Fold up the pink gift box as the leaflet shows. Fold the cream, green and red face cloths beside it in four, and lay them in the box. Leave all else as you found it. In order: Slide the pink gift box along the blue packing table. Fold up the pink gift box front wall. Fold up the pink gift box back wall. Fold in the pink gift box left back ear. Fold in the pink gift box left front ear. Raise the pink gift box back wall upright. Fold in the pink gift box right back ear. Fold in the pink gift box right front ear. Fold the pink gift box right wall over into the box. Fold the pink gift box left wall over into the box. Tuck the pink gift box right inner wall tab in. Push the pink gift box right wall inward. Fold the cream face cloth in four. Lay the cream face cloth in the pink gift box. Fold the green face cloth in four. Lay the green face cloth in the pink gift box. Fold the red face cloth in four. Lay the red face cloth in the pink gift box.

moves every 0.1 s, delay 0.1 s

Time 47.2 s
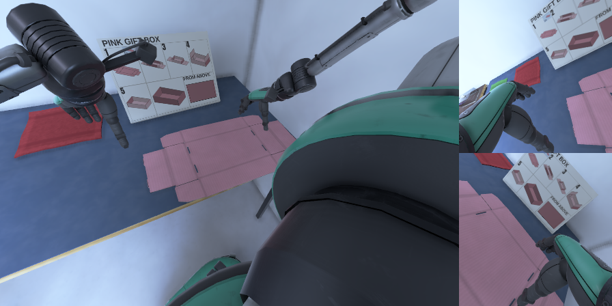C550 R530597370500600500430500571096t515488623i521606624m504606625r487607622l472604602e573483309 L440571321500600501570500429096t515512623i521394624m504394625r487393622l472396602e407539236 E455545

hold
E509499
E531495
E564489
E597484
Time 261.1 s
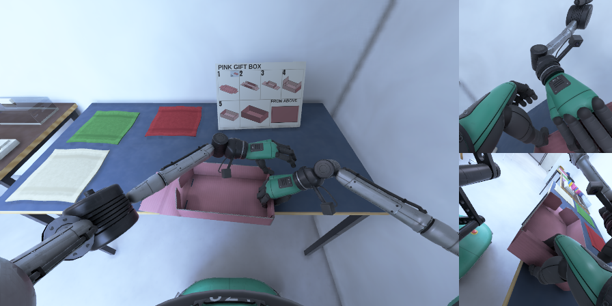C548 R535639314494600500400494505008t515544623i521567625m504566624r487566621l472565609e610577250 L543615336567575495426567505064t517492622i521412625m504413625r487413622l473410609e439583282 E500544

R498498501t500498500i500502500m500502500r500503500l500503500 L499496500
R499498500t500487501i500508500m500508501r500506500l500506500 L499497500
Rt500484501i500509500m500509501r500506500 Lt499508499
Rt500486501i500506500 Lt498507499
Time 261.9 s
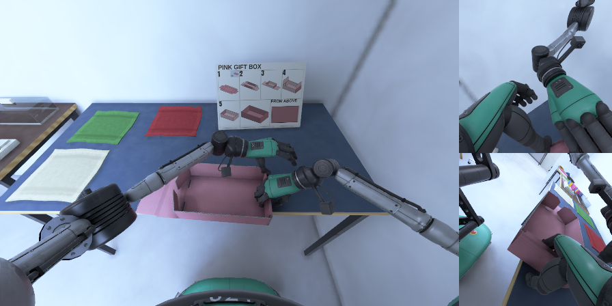C548 R534637314494600500400494505033t515525624i521573625m504573625r487571622l472572609e610577250 L543613336566575495426567505077t515505621i521412625m504413625r487413622l473410609e437582282 E500544

R498481500i500496500 L492487493t498496502
R498480500m500498500 L485492490t500491504e478499496
R498481500 L481495488t501489503
R498482500 L481495489
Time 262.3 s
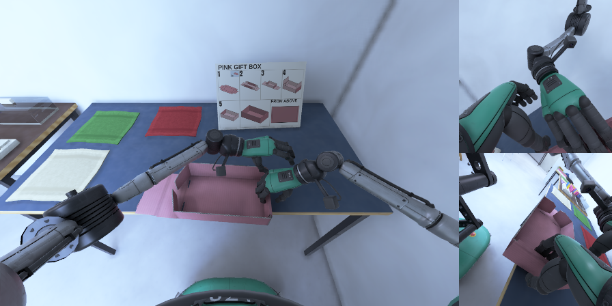C548 R533629314494600501400494505030t515525624i521569625m504570625r487570621l472572609e611575251 L538609332567575495426567505070t514497624i521412625m504413625r487413622l473410609e429582281 E500544

R499489500 L488497493
hold
R500500500
hold
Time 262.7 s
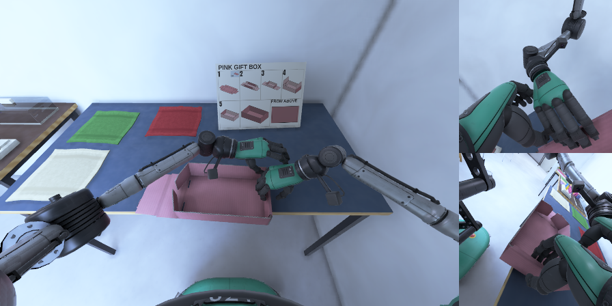C548 R533626314495600501400495505030t515525624i521569625m504570625r487570621l472572609e612574251 L534608330567574495426567505066t515494624i521412625m504413625r487413622l473410609e426582279 E500544

Rt500496500i500504500m500504500r500503500l500504500 L498500500
Rt500490500i500509500m500509500r500509500l500509500 L486499505500497500500i501501500
Rt500485500i500514500m500514500r500513500l501511500 L473499510500494500500
Rt500486500i500514500m500514500r500514500l501511500 L467499512501493500500
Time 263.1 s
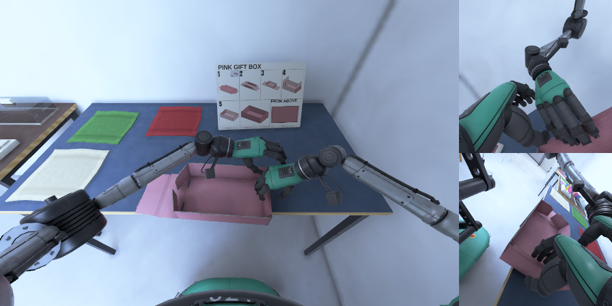C548 R533626314494600500400494505048t515516624i521578625m504579625r487579621l472581610e611574251 L529608333567574498426567502066t515494624i521413625m504413625r487413622l473410609e421582277 E500544

R500498500m500509500 L467499513501493500500e477497491
R500491500 L467501515500493500500e480496492
R500483500l499503499 L465503518500493500500i499500500e483497492
R498479501 L465504519500493500500
